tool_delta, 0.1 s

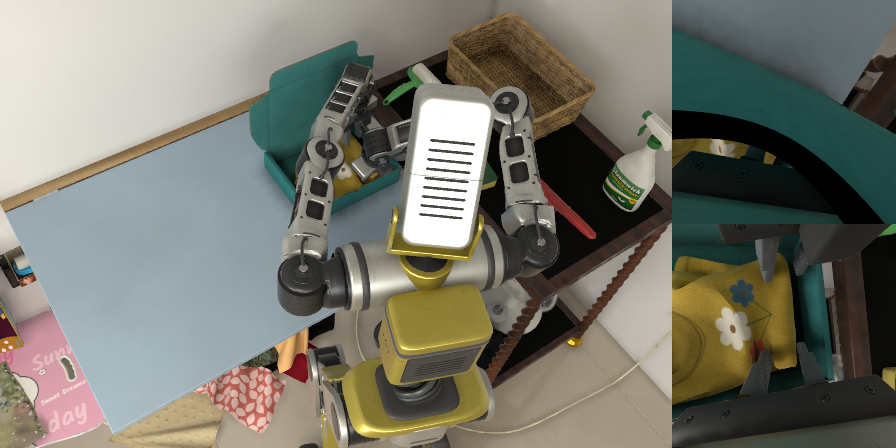R 186 1411 1133, 4 91 41, 75 -30 59, 36. L 137 1411 1235, 4 100 1, 73 -4 68, 34. Base. Camera 1460, 6 82 56, 100 -7 0

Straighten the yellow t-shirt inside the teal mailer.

R501506495500500500494 L498502494502501500495 B500500500
